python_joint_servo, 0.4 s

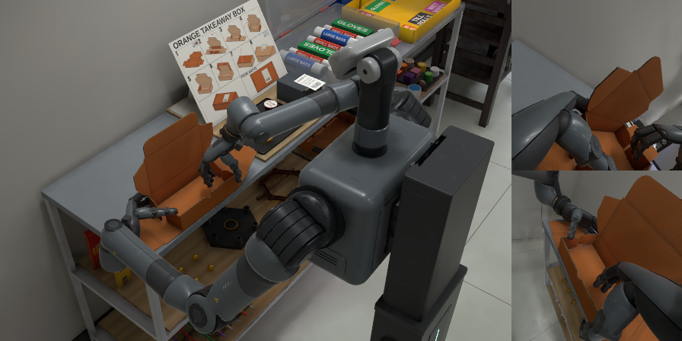R joints 49 56 -62 118 55 -68 44, 520 -79 872, -23 -5 -97, 85 47 -22, 67, tips 17 5 123, 27 88 124, 6 90 125, -16 89 121. L joints 22 19 -5 72 103 -63 3, 610 77 857, -26 -96 -11, -97 26 3, 96, tips 19 13 122, 29 -105 124, 6 -106 125, -18 -106 121. Torso joints 638. Base. Camera -379 866 2002, 49 -59 -65, -78 -62 -2
right.servo_j([0.851, 0.975, -1.075, 2.058, 0.952, -1.178, 0.770])
right.gripper.move(0.067)
right.move_thumb(0.017, 0.005, 0.123)
right.move_index(0.027, 0.088, 0.124)
right.move_middle(0.006, 0.090, 0.125)
right.move_ring(-0.016, 0.089, 0.121)
left.servo_j([0.388, 0.328, -0.088, 1.253, 1.792, -1.100, 0.059])
left.gripper.move(0.096)
left.move_thumb(0.019, 0.013, 0.122)
left.move_index(0.029, -0.105, 0.124)
left.move_middle(0.006, -0.106, 0.125)
left.move_ring(-0.018, -0.106, 0.121)
torso.move(0.638)
base.move(0.000, 0.000, 0.000)

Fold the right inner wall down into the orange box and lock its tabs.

right.servo_j([0.677, 1.315, -0.937, 2.195, 1.004, -0.676, 0.427])
right.gripper.move(0.032)
right.move_thumb(0.017, 0.023, 0.123)
right.move_index(0.025, 0.068, 0.125)
right.move_middle(0.006, 0.070, 0.125)
right.move_ring(-0.015, 0.069, 0.121)
left.servo_j([0.395, 0.318, -0.074, 1.209, 1.804, -1.117, -0.007])
left.move_thumb(0.001, 0.013, 0.119)
left.move_index(0.029, -0.104, 0.124)
left.move_ring(-0.017, -0.106, 0.121)
base.move(0.000, 0.000, -0.001)
